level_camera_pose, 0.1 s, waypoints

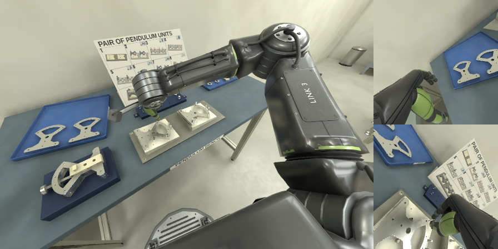R -121 344 360, 17 97 16, -58 -4 82, 0, tips 15 37 124, 16 55 126, 7 44 69, -10 41 61, -21 40 56. L -583 227 139, 0 100 1, 57 0 -82, 80, tips 15 1 124, 24 -95 125, 7 -94 125, -10 -40 66, -22 -39 60. Base. Camera 408, 0 74 68, 100 0 0
R470586340517597516442496582000t500500500i500500500m500500500r500500500l500500500 L354557285500600501557500418080t500500500i500500500m500500500r500500500l500500500 B500500500

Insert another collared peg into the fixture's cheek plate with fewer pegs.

R470587340518597517443496582000t501505499i501495498m500500501r500499501 L354557285500600501556501417081i500499500l500500499
